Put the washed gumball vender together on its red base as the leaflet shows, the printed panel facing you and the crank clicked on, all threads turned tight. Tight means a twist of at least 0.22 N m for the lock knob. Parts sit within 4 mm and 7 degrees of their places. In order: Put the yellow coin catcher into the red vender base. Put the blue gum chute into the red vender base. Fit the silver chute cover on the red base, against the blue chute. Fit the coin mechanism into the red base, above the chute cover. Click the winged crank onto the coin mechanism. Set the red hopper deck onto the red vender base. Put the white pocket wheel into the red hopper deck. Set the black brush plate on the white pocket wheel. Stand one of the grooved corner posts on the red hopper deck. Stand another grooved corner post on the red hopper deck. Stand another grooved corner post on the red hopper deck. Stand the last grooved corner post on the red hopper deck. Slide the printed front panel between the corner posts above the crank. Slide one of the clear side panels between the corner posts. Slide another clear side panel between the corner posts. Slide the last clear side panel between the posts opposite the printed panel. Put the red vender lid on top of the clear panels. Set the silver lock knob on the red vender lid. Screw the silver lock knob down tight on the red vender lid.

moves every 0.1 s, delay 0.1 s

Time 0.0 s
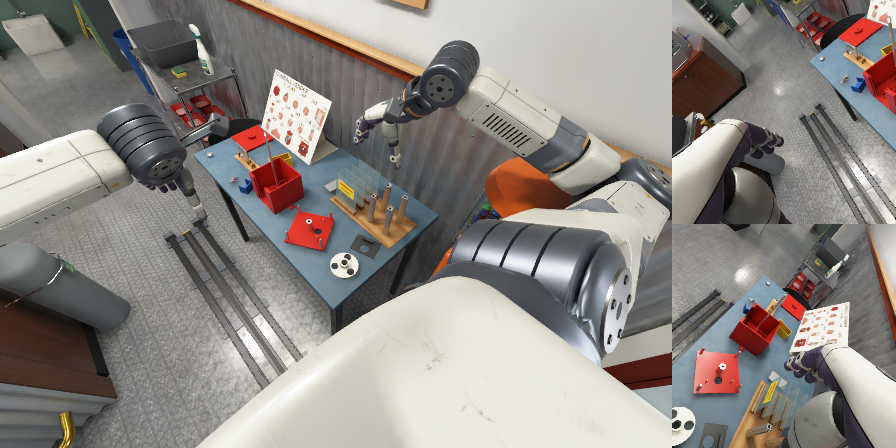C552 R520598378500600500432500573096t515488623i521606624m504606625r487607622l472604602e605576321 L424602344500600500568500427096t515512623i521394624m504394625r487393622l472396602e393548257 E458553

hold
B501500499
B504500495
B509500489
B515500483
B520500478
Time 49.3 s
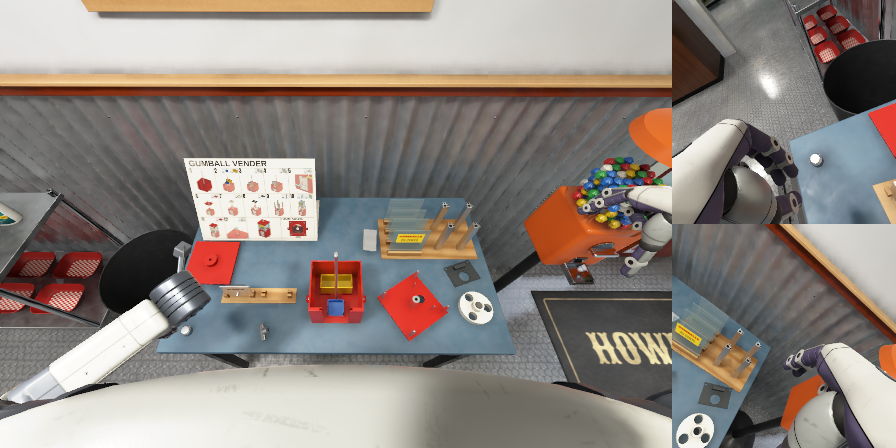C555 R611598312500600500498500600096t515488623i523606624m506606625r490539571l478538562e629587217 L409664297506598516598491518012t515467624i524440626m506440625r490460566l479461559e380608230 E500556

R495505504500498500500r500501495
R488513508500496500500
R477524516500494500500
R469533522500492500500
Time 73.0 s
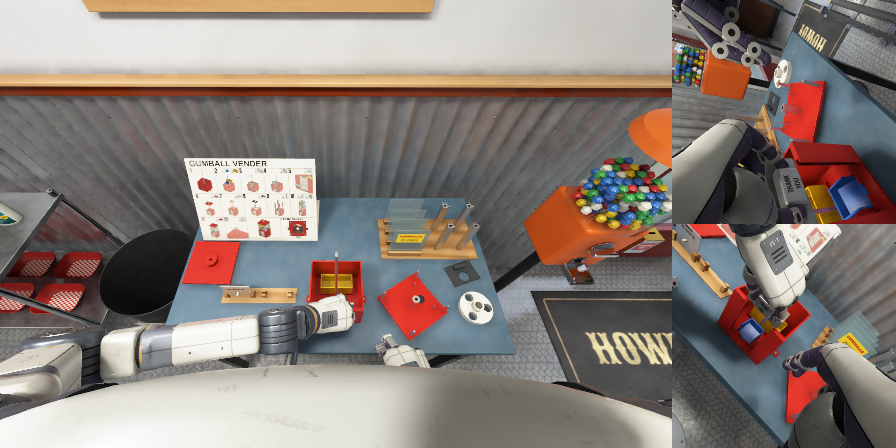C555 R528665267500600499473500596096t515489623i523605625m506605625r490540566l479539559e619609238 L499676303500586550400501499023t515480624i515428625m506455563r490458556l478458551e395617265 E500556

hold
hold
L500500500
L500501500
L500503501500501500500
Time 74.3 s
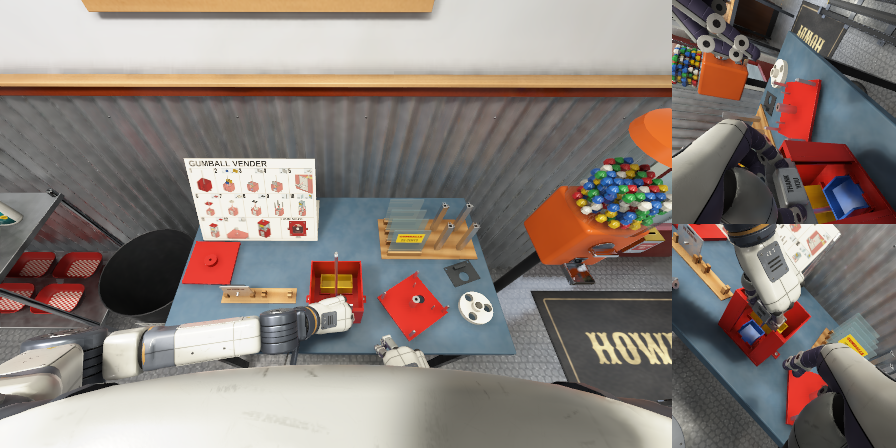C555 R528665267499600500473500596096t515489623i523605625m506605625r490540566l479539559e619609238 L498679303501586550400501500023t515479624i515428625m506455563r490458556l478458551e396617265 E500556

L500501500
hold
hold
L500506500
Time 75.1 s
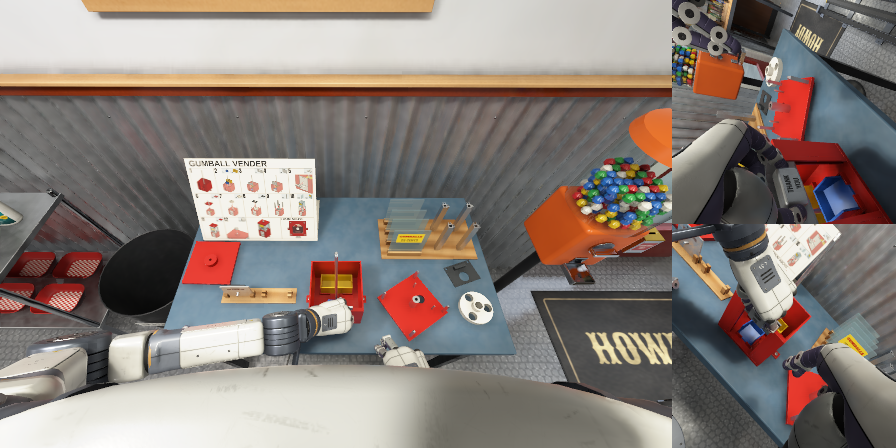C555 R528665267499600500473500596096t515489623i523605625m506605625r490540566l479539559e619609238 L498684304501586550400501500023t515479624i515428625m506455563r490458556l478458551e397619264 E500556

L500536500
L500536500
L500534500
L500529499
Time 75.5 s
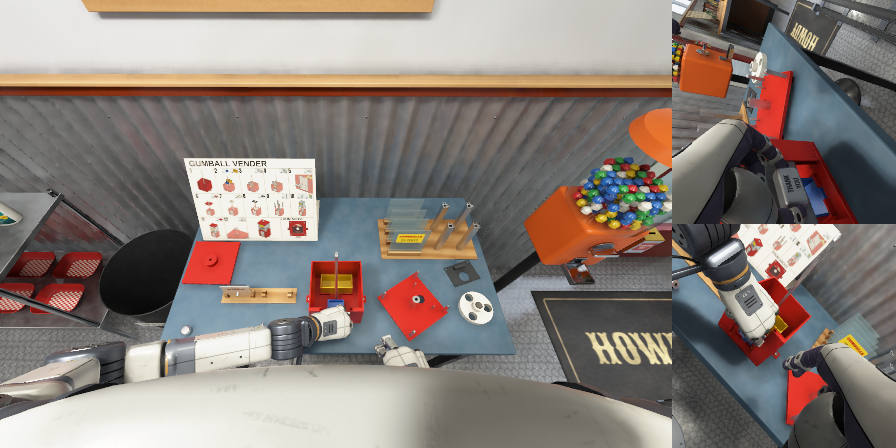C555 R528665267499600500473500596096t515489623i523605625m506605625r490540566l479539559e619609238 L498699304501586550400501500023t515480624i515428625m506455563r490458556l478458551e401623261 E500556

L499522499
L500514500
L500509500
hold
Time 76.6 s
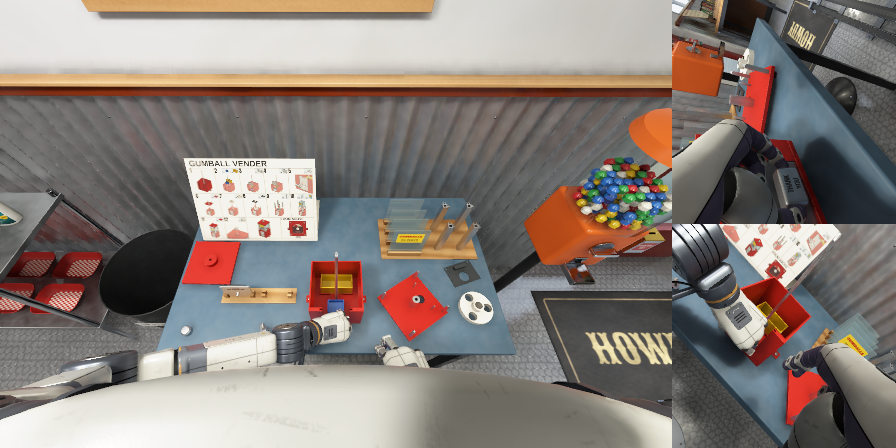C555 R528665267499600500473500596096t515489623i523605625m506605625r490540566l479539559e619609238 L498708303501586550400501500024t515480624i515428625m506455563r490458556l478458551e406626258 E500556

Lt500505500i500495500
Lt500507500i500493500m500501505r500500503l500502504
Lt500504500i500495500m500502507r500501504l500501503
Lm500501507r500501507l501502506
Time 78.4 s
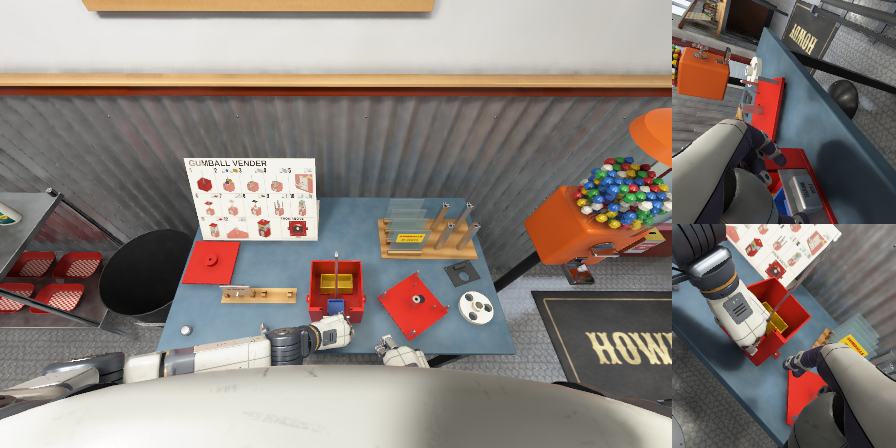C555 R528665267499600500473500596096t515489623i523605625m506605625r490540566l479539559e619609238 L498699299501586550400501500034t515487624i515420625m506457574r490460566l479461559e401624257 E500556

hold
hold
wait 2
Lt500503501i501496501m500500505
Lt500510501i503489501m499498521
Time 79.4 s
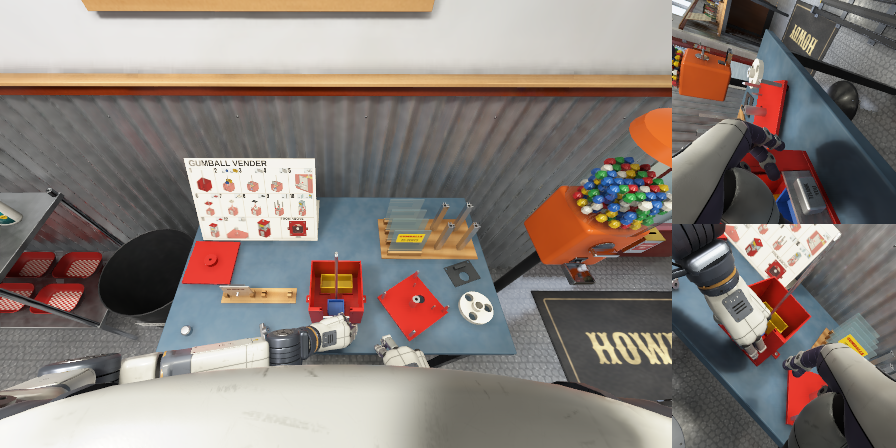C555 R528665267499600500473500596096t515489623i523605625m506605625r490540566l479539559e619609238 L498698298501586550400501500084t515508624i521398625m505421624r490460566l479461559e401623256 E500556

Lm501483499
Lm500492499
hold
Lm500499500
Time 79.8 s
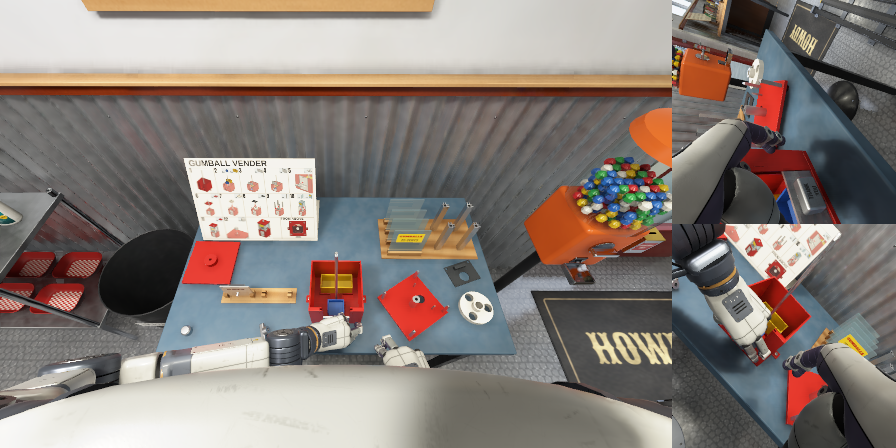C555 R528665267499600500473500596096t515489623i523605625m506605625r490540566l479539559e619609238 L498698298501586550400501500096t515512623i524395624m506394625r490460566l479461559e401623256 E500556

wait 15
R501500501 L499499499t500498501i500502501m500501500
R502501506500497500500 L492497497499497499500t500484501i500514501m500512500
R504503513500493500500 L483493494498493499500t500485501i500511501
R506506523500487500500 L471489490496487499500i500510499m500512500
R508508529500483500500e515479529 L463485488495483498500i500509499m500512500
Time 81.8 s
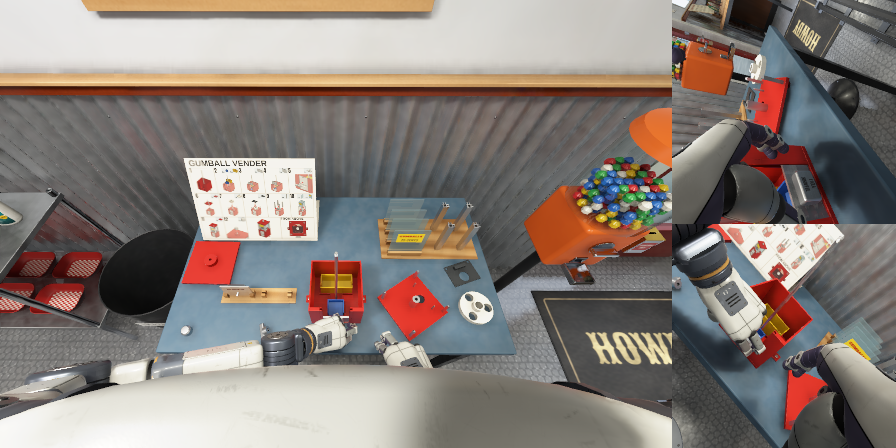C555 R529665269500600500469500595096t515489623i523605625m506605625r490540566l479539559e620607240 L495697297500587549400502496081t514501624i524406626m506403625r490460566l479461559e398623254 E500556

R509509533500481500500 L457483486494481498500i500511500m500512500
R510509534500480500500 L455482485494480498500t500499498i500513500m500512500
R510509535500480500500 L455482485493480498500t500491499i500513500m500512500
R510508534500481500500 L455483485494480498500t500489500i500512500m500512500
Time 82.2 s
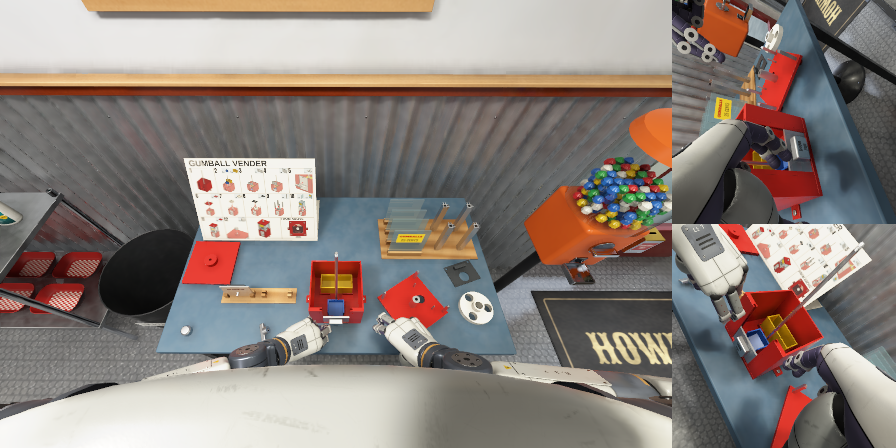C555 R532669282500600500444500583096t515489623i523605625m506605625r490540566l479539559e625599250 L478690290490591540405503469060t515495624i524421625m506419625r490460566l479461560e389617240 E500556

R509508534500481500500 L456484487494481498500t500488500i500505500m500505500
R509508534500480500500 L457485488494480499500t500489500i500504500m500505500e477472479
R509509534500480500500 L458486494494480498500t500501500i500501500m500501500e479473486
R510508533500482500500 L460489499494480498500t500497499i500505499m500505499r500500499l500500499e482475490
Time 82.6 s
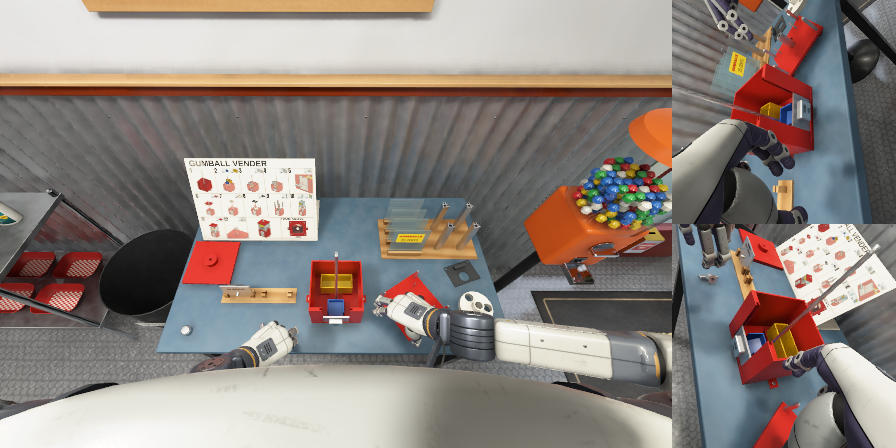C555 R536673296501600500424501566096t515489623i523605625m506605625r490540566l479539559e628592260 L461684285484595528416502445036t515480624i524429625m506429625r490460566l479461560e379607229 E500556

R508507528500485500500 L462493506494480497500t500496500i500501500m500501500r500499500l500501500e486479493
R506504520500489500500 L465496512494480497500t500495500m500501500l500500501
R503503511500494500500 L468499519495480496500t500496500r500500501l500500501
L470502525496481495500t500496499i500502499m500503499r500500499l500500499
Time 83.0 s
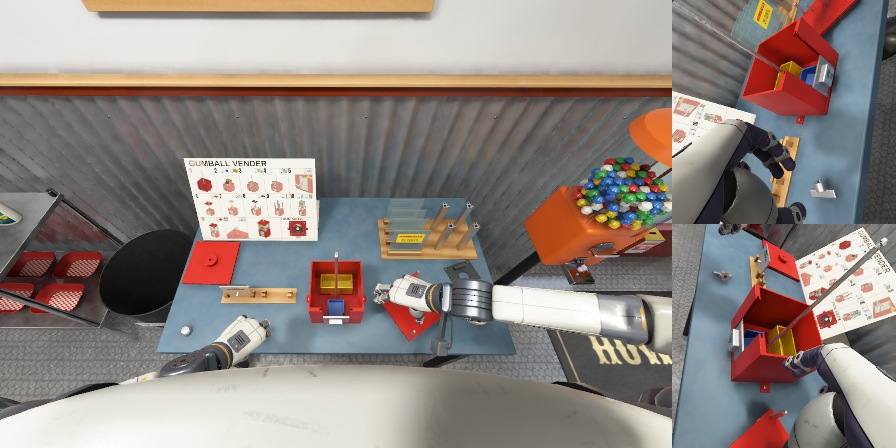C555 R538675305501600500414501550096t515489623i523605625m506605625r490540566l479539559e627587270 L446681287482597516434501425032t515478624i524431625m506431625r490459566l479461560e373598226 E500556

L472506532497481494500t500500501i500499500m501500500r500501500l500500499
L474509538498480494500t500495500i500502500m500502500r500500499
L477511543498480494500t501490498i499504499m500504499r500500497l501499498
L478512545497480495500t500500499i500499500m500499500r500500501l500500501
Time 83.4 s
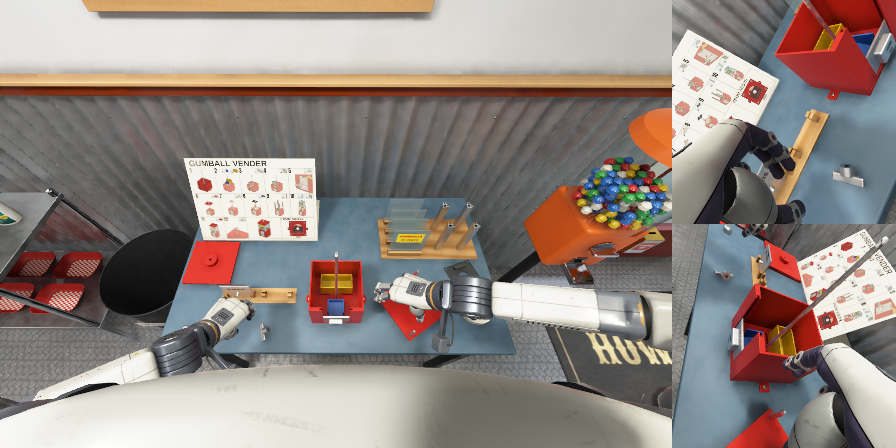C555 R538675306501600500413501550096t515489623i523605625m506605625r490540566l479539559e627586271 L436684299487599508456502410027t515474624i524432625m506433625r490460565l478461559e372597228 E500556

L477512546497480495500t500504501
L477513546497480494500r500500502
L478513545497481494500
L479512543497482494500
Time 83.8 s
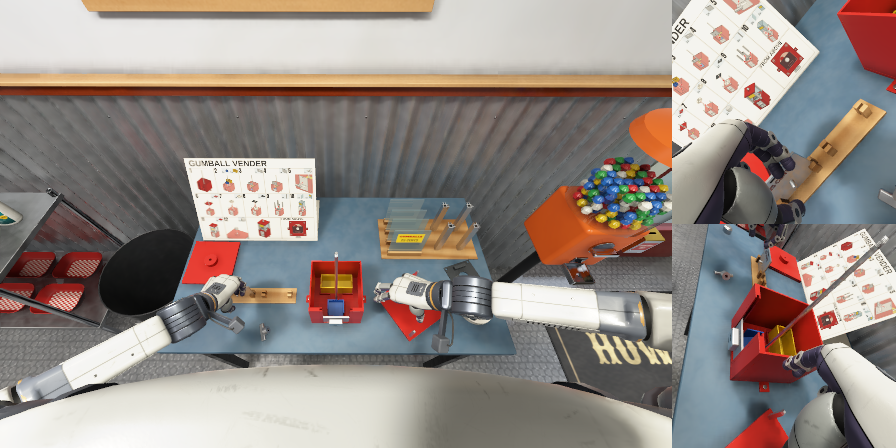C555 R538675306501600500413501550096t515489623i523605625m506605625r490540566l479539559e627586271 L428688314493600502478500403029t515475624i524431625m507431625r490460566l478461560e376603233 E500556

L483510536498484496500
L487507526499488497500e508508514
L493504514
L496501505500498499500
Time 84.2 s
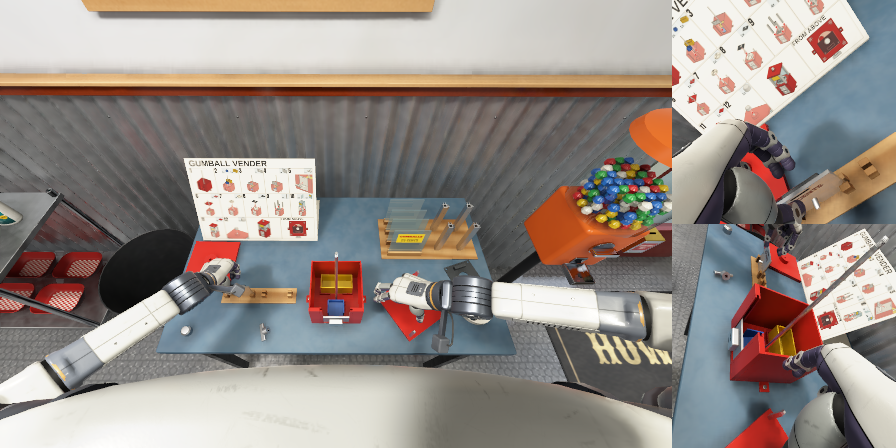C555 R538675306501600500413501550096t515489623i523605625m506605625r490540566l479539559e627586271 L421693328500600498500498400030t515476625i524431625m507431625r490460566l478461560e380609240 E500556

hold
hold
hold
L501505499503500501500
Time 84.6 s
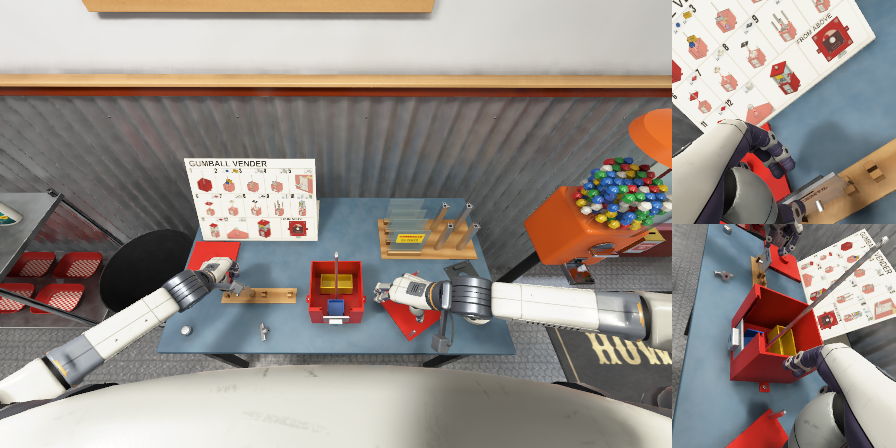C555 R538675306501600500413501550096t515489623i523605625m506605625r490540566l479539559e627586271 L420693329500600498501498400030t515476625i524431625m507431625r490460566l478461560e380609242 E500556

L501511497505500501500
L501518496505500500500
L500520497
L500519498
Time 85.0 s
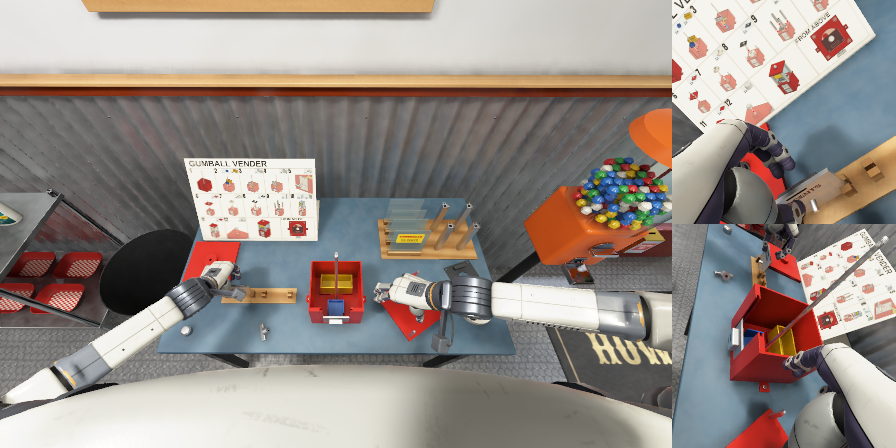C555 R538675306501600500413501550096t515489623i523605625m506605625r490540566l479539559e627586271 L421696328500600503501503400030t515476625i524431625m507431625r490460566l478461560e382611239 E500556

L500514500
L500507501
L501503500501500500500
hold
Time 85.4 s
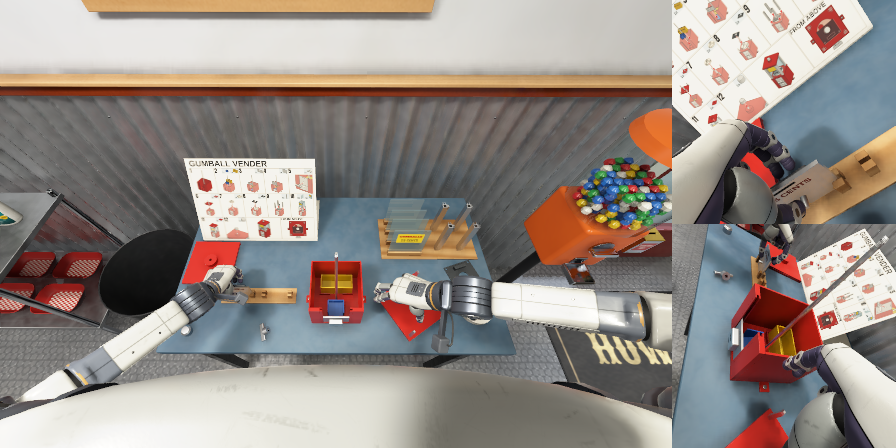C555 R538675306501600500413501550096t515489623i523605625m506605625r490540566l479539559e627586271 L421702328500600503501503400030t515476625i524431625m507431625r490460566l478461560e385614238 E500556

L500500499t500492499i500504500m500504500
hold
Lm500504500
Lt500496500i500504500m500504500
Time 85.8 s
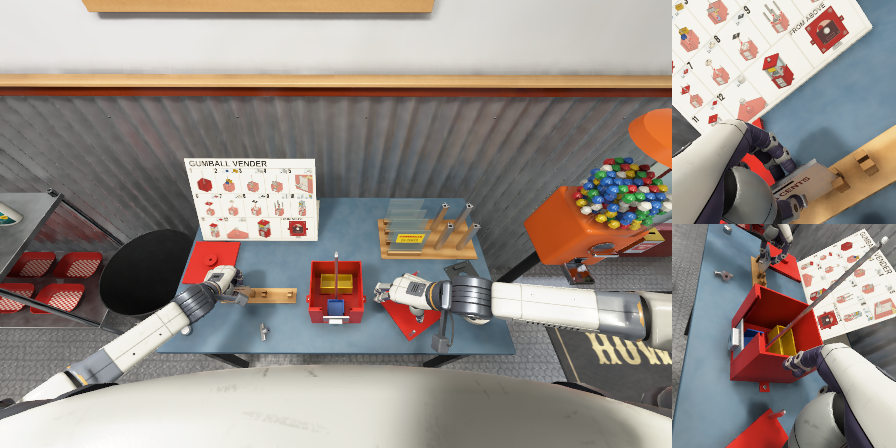C555 R538675306501600500413501550096t515489623i523605625m506605625r490540566l479539559e627586271 L421702328500600504501504400020t515469624i524434625m507435625r490460566l478461560e386614238 E500556

Lm500504500
Lt500498500i500504500m500504500
Lt500497500i500504500m500504500
Lt500496500i500504500m500504500
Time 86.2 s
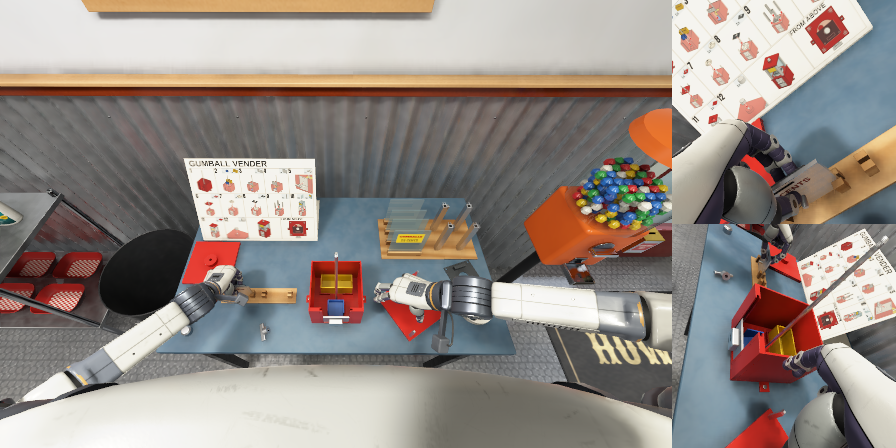C555 R538675306501600500413501550096t515489623i523605625m506605625r490540566l479539559e627586271 L421702328500600504501504400013t515467624i524438625m507439625r490460566l478461560e386614238 E500556

Lt500501500i500504500m500499500
Lt500498499i500501500m500501499
Lt500492497i499502499m499503498r500500498l501500498
Lt501487496i499504498m499506498r500500497
L500499500t501487496i499505498r500500497l501499497
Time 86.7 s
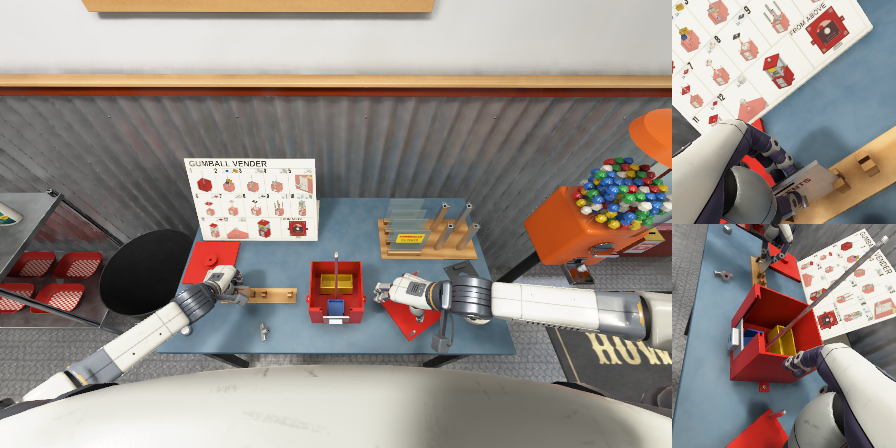C555 R538675306501600500413501550096t515489623i523605625m506605625r490540566l479539559e627586271 L421702328500600504501504400011t515466624i524440625m506440625r490460566l478461560e386614238 E500556

L500494500m500506498r500500497
L500488500r500500497l501500497
L501479500r500500497l500500498
L504472499r500500497l500500498
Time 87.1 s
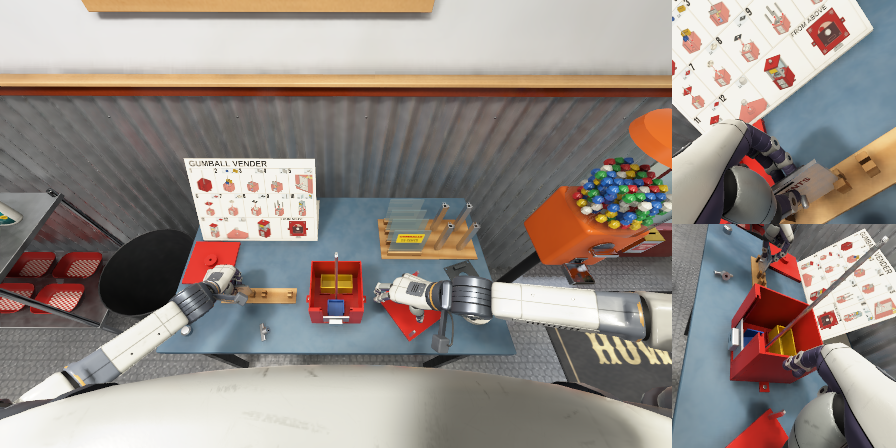C555 R538675306501600500413501550096t515489623i523605625m506605625r490540566l479539559e627586271 L421701328500600504501504400010t515465624i523440625m506440625r490460562l479460557e385614238 E500556

L512468497r500500497l500500498
L522469494
L533467491r500499498l500499498e500500498
L540465489e504505500
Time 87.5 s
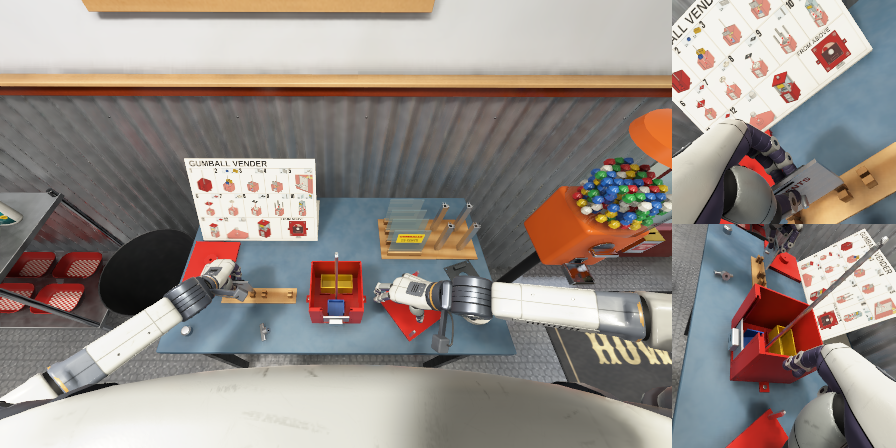C555 R538675306501600500413501550096t515489623i523605625m506605625r490540566l479539559e627586271 L425689327500600504501504400010t515465624i523440625m506440625r490460559l479460553e382610236 E500556

L545463488e509510501
L547463488r499499499l500499499e514514501
L548465488e519517503
L549468487e525521505
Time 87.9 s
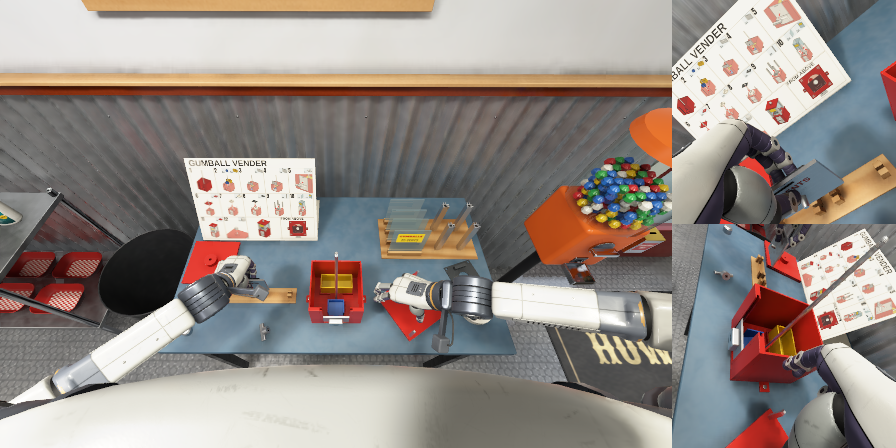C555 R538675306501600500413501550096t515489623i523605625m506605625r490540566l479539559e627586271 L439677323500600504501504400010t515465624i523440625m506440625r490459557l478459552e384613236 E500556

L552473486500500500500r500498499e531525506
L553478486e537527506
L556484485e543527506
L556491485e547526504
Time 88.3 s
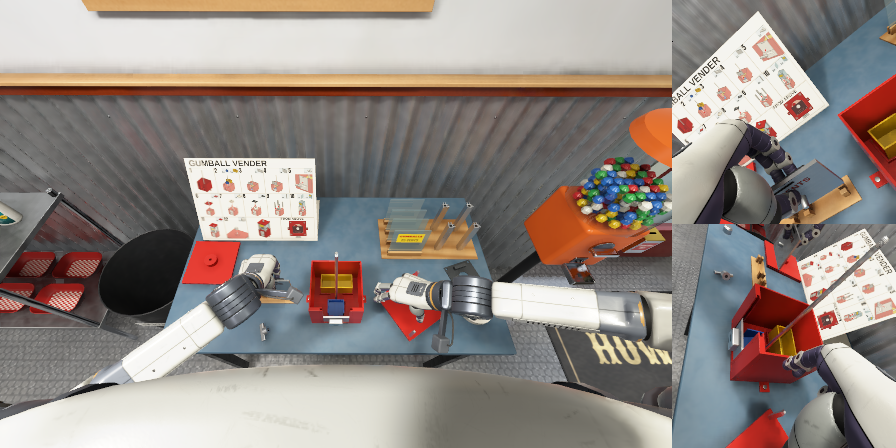C555 R538675306501600500413501550096t515489623i523605625m506605625r490540566l479539559e627586271 L460665318500600505501505400010t515465624i523440625m506440625r490457556l478459551e396622238 E500556

L558497485501500500500e549524503
L557502485e550521501
L555504485e548516500
L550505486e543512500
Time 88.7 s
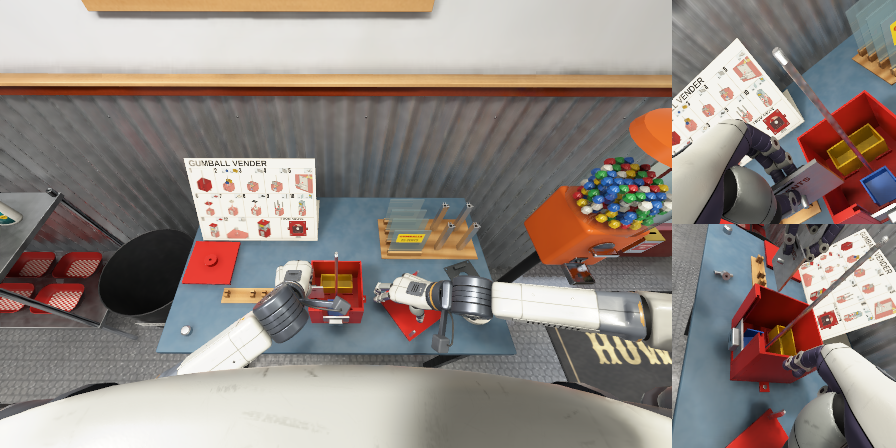C555 R538675306501600500413501550096t515489623i523605625m506605625r490540566l479539559e627586271 L482663313500600506501506400010t515465624i523440625m506440625r490457556l478459551e414631240 E500556

L537507490
L524511493
L511512497
L503511498
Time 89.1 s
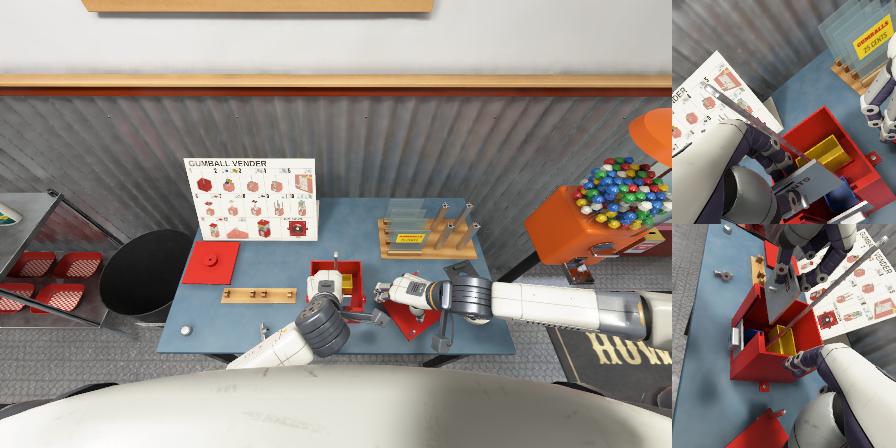C555 R538675306501600500413501550096t515489623i523605625m506605625r490540566l479539559e627586271 L497666309500600506501506400010t515465624i523440625m506440625r490457556l478459551e427635239 E500556

L499507499
hold
hold
hold
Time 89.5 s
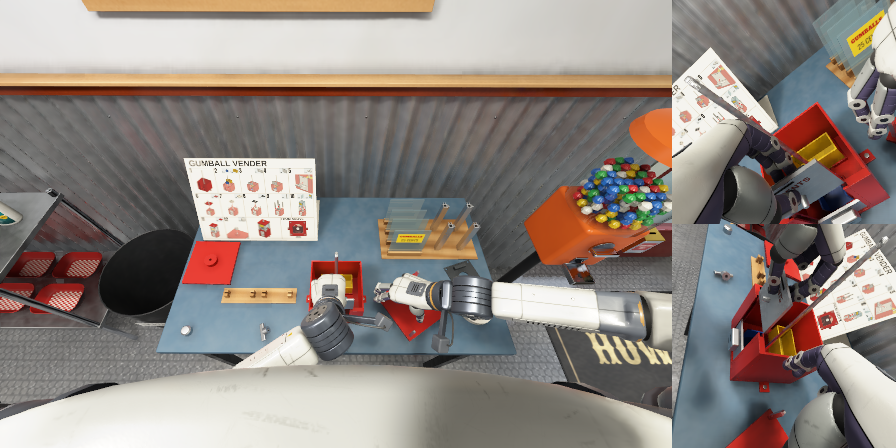C555 R538675306501600500413501550096t515489623i523605625m506605625r490540566l479539559e627586271 L498669308500600505501505400010t515465624i523440625m506440625r490457556l478459551e427635239 E500556

L500500500500500501500
L500501500500501502500
L500502500
L500504500500501501500
L500505500
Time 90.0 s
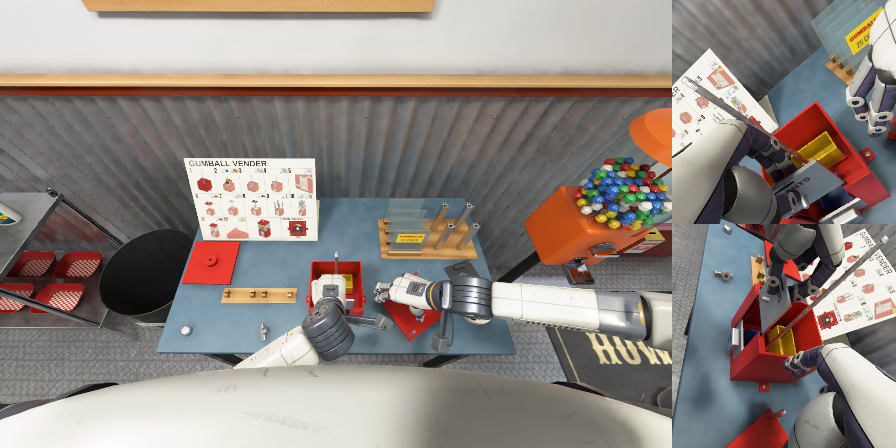C555 R538675306501600500413501550096t515489623i523605625m506605625r490540566l479539559e627586271 L498669308498600505500505400010t515465624i523440625m506440625r490457556l478459551e428635239 E500556

L500506499
L500505499t500489497m500506497
L500504500
L500502500
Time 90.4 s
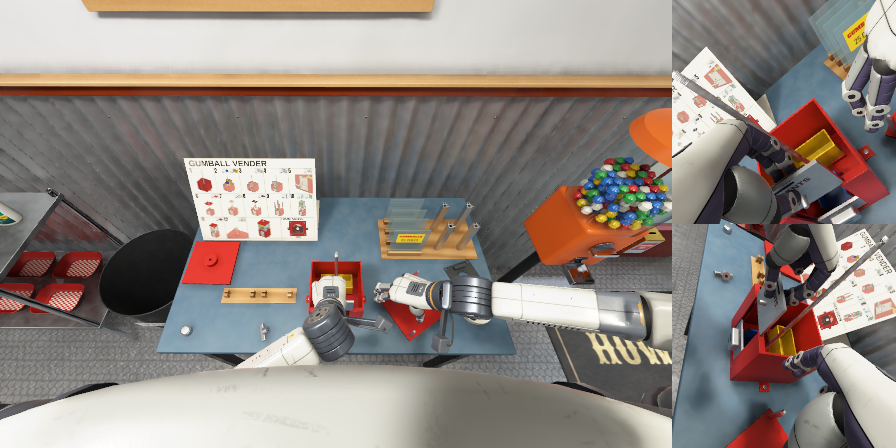C555 R538675306501600500413501550096t515489623i523605625m506605625r490540566l479539559e627586271 L498672308498600505500505400010t515465624i523440625m506440625r490457556l478459551e427635239 E500556

hold
L500500500
hold
hold
L500506500
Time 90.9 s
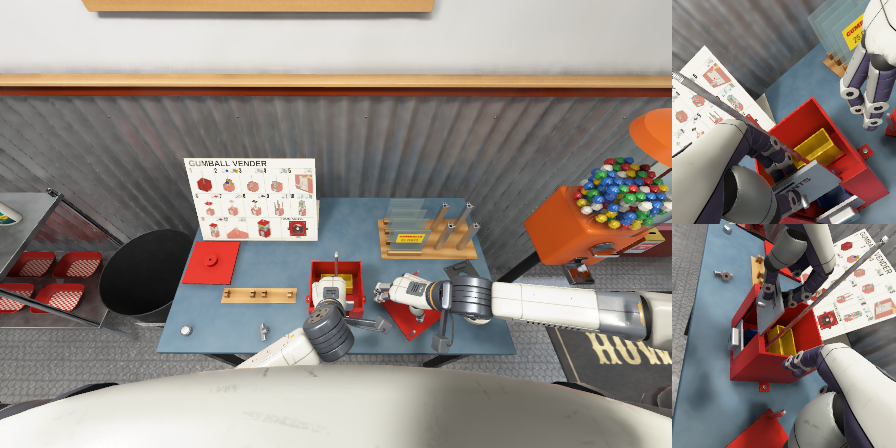C555 R538675306501600500413501550096t515489623i523605625m506605625r490540566l479539559e627586271 L498673308498600505500505400010t515465624i523440625m507441625r490457556l478459551e427635238 E500556

L500514500
L500526500
L500531500e498500500
L500531500e498500501
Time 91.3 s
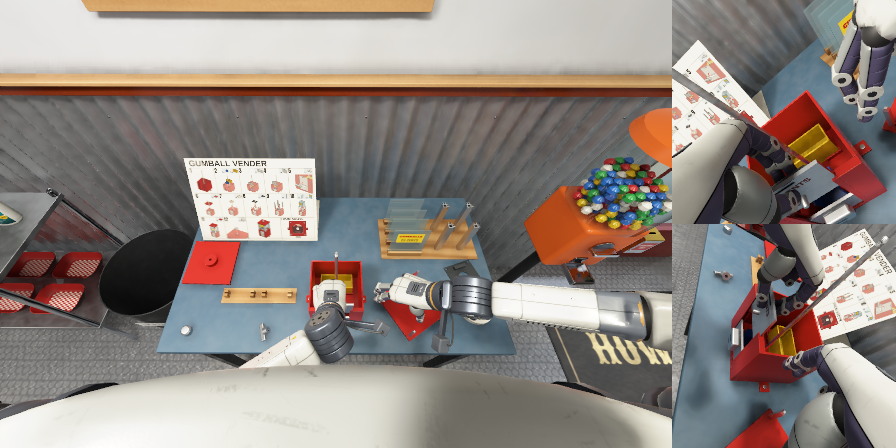C555 R538675306501600500413501550096t515489623i523605625m506605625r490540566l479539559e627586271 L498679308498600505500505400010t515465624i523440625m507441625r490457556l478459551e427635238 E500556

L500524500
L500517500
L500510499
L500505499
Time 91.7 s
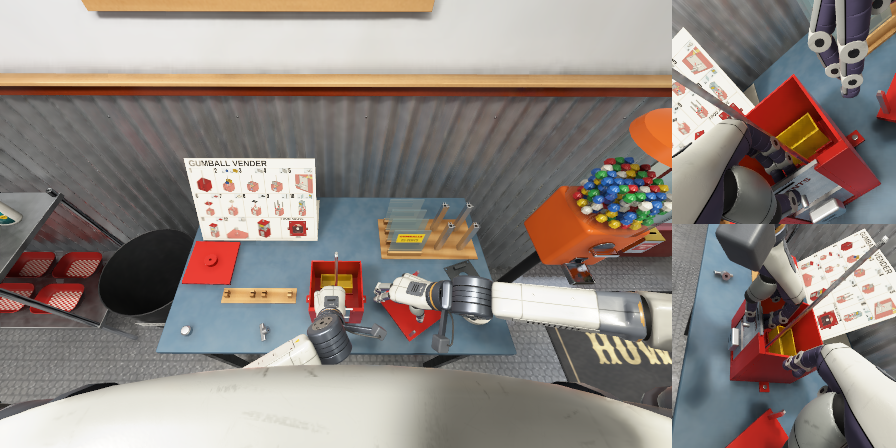C555 R538675306501600500413501550096t515489623i523605625m506605625r490540566l479539559e627586271 L498688308498600505500505400010t515465624i523440625m507441625r490457556l478459551e427635238 E500556

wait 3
Lt500495498i500503499m499503498
Lt500501500i500501500m500501500
Lt500502500i500498500m500498500
Lt500504500i500496500m501496500
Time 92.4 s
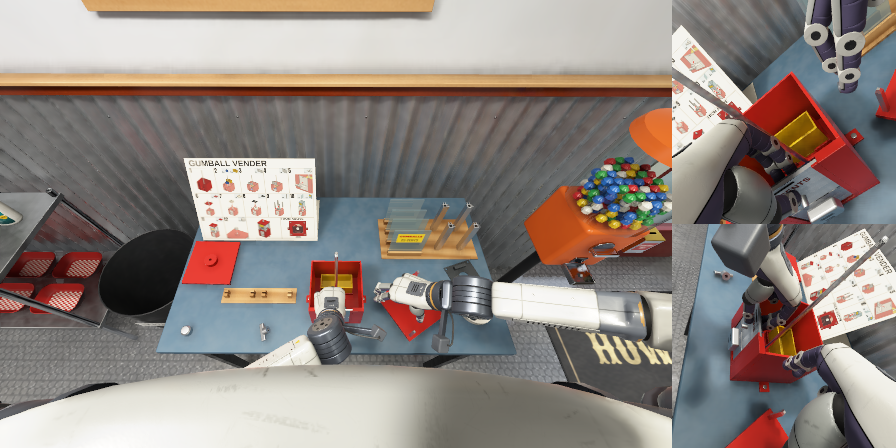C555 R538675306501600500413501550096t515489623i523605625m506605625r490540566l479539559e627586271 L498689308498600505500505400012t515466624i524439625m507439625r490457556l478459551e427635238 E500556

Lt500507500i500493500m500493500r500501502l500501502
Lr500500504l500501504
Li500497500m499497500r500501503l500501503
Lr500503504l501502503
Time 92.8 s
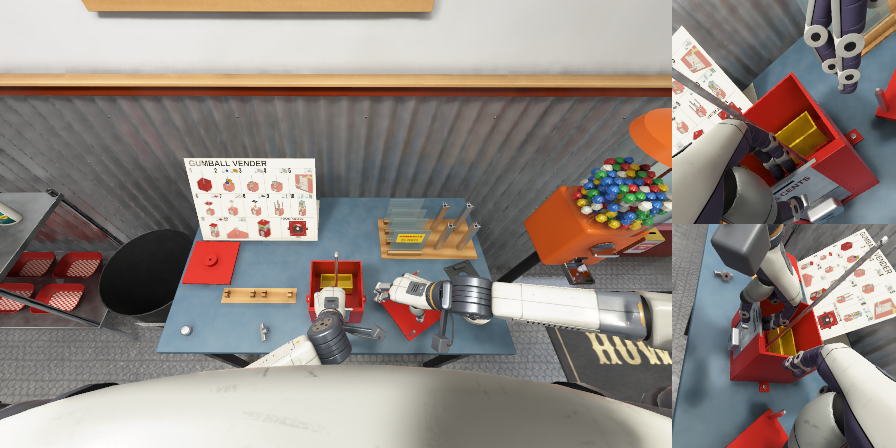C555 R538675306501600500413501550096t515489623i523605625m506605625r490540566l479539559e627586271 L498689308498600505500505400025t515473624i524433625m507433625r490458559l478460554e427635238 E500556

Lr500502504l501502503
Lr500502504l501501503
Lr500500502
Lr500500502l500500502
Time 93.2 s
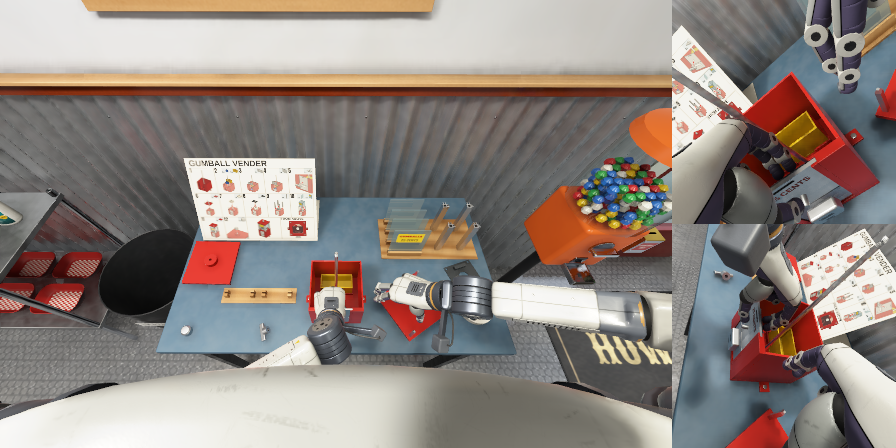C555 R538675306501600500413501550096t515489623i523605625m506605625r490540566l479539559e627586271 L498689308498600505500505400026t515473624i524433625m506433625r490460564l479461558e427635238 E500556

Lr500500502
Lr500500502l500500501
L500495500
L500488500
L500480500
L500476500
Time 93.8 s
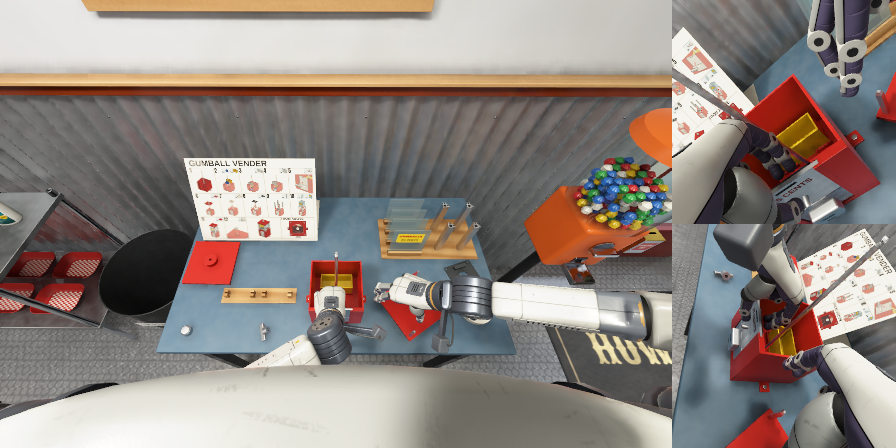C555 R538675306501600500413501550096t515489623i523605625m506605625r490540566l479539559e627586271 L498688308498600505500505400026t515473624i524433625m506433625r490460566l478461559e427635238 E500556

L500477500
L500482500
L500490500
hold
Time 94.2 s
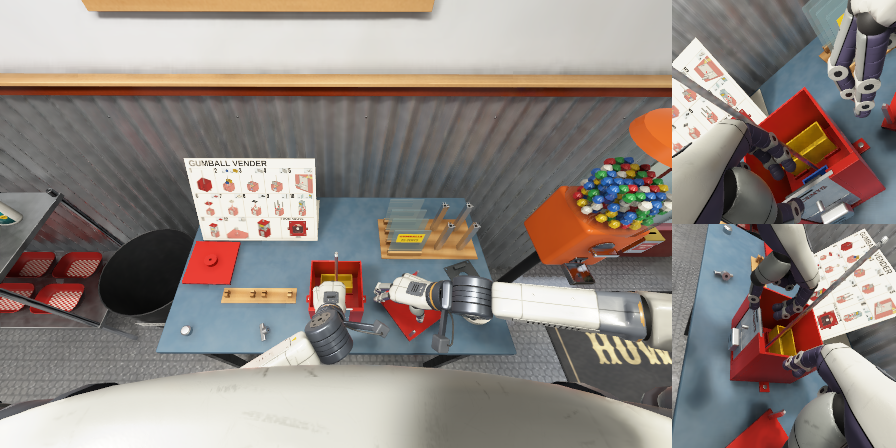C555 R538675306501600500413501550096t515489623i523605625m506605625r490540566l479539559e627586271 L498679308498600505500505400026t515473624i524433625m506433625r490460566l478461559e427635238 E500556

hold
hold
Lt500501501i500498501
Lt500509502i499489503m499507496
Lt500523502i497475502m499519478
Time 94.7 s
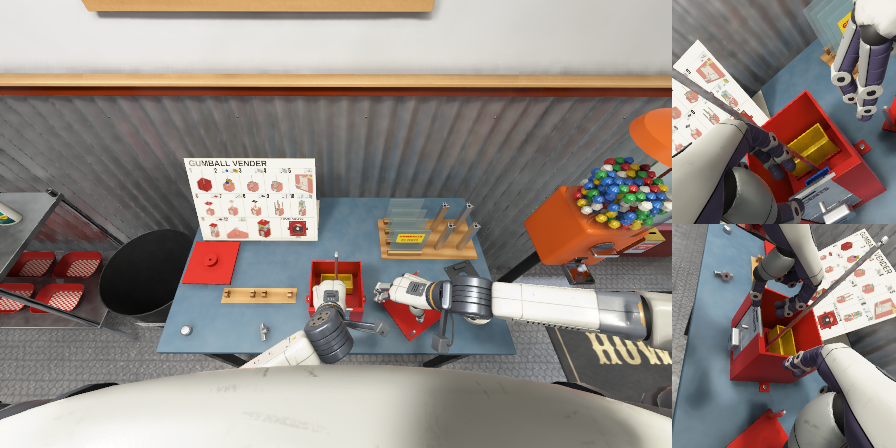C555 R538675306501600500413501550096t515489623i523605625m506605625r490540566l479539559e627586271 L498678308498600505500505400027t515474625i524431626m506433625r490460566l478461559e427635238 E500556

Lt500532499i495470499m500524459
Lt501529497i493474496m500514459
Lt500518496i494486496m501503474
Lm501500489
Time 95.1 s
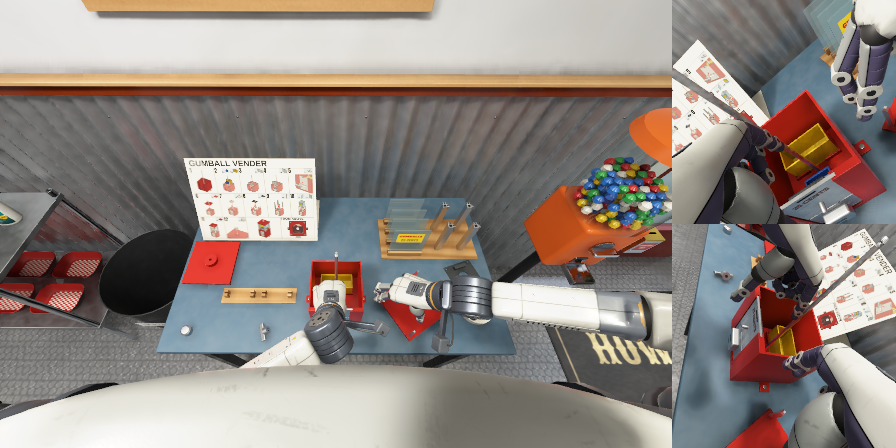C555 R538675306501600500413501550096t515489623i523605625m506605625r490540566l479539559e627586271 L498678308498600505500505400061t515505625i519400626m505457585r490460566l478461559e427635238 E500556

Lm501500496
hold
Li499498499
hold
Li499497499
Li500497499
L499500500t500491502i500504501
